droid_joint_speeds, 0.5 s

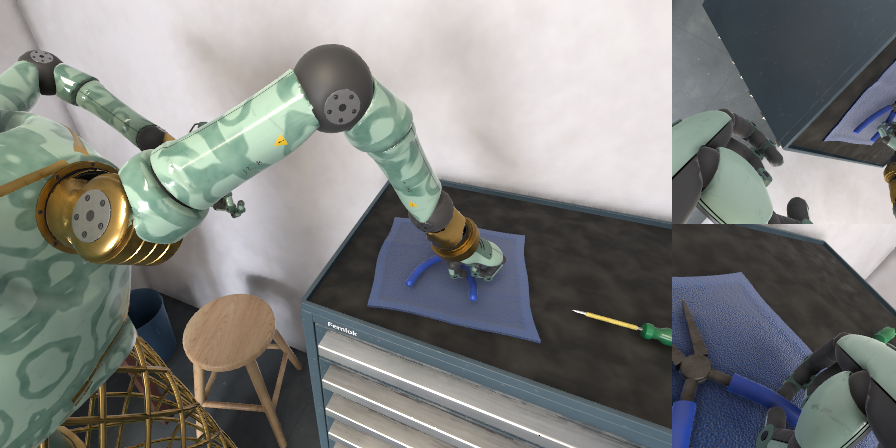R joints 138 42 -28 93 41 9 -24, 384 -493 974, 18 12 -98, 42 -91 -4, 1, tips 15 28 90, 16 46 91, 5 37 52. L joints 107 23 53 114 40 -16 52, 310 -112 1092, -10 -97 24, 11 23 97, 19, tips 14 -17 91, 14 -62 91, 6 -36 62. Torso joints 774. Camera -97 -507 1416, 71 38 -59, 44 -90 -4

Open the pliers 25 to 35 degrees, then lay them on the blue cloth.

[-0.08, 0.07, 0.07, -0.06, -0.04, 0.03, 0.00, 1.00, 0.000, 0.000, 0.000, 0.000, 0.000, 0.000, 0.000, 0.000, 0.000, 0.00, -0.01, 0.00, 0.00, 0.00, 0.00, 0.00, 0.76, 0.000, 0.000, 0.000, 0.000, 0.000, 0.000, 0.000, 0.000, 0.000, 0.000]
